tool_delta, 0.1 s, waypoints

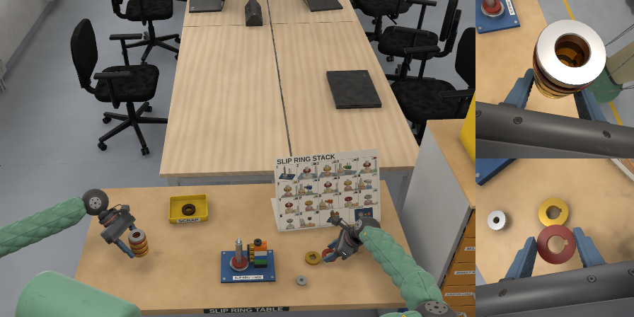R 296 1422 1120, -51 84 21, 38 0 93, 53. L -373 1276 1040, 61 72 -34, -48 -1 -88, 56. Base. Camera 1490, -2 65 76, 100 3 0

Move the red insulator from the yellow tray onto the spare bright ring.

R502500501500500501496 L501501498500500500486 B500500500
